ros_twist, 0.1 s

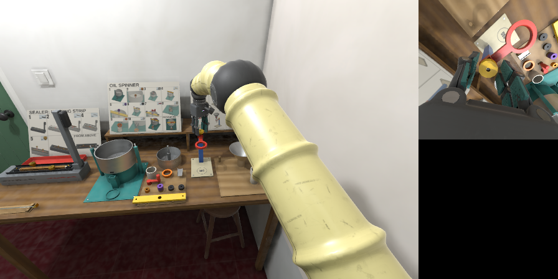R 967 61 219, 0 0 -100, -64 77 0, 46. Camera 140 1 666, 85 1 -52, 1 -100 0

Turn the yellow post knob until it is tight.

twist: {linear: {x: 0.000, y: 0.000, z: 0.000}, angular: {x: 0.00, y: 0.00, z: 1.75}}
gripper: {position: 0.046}
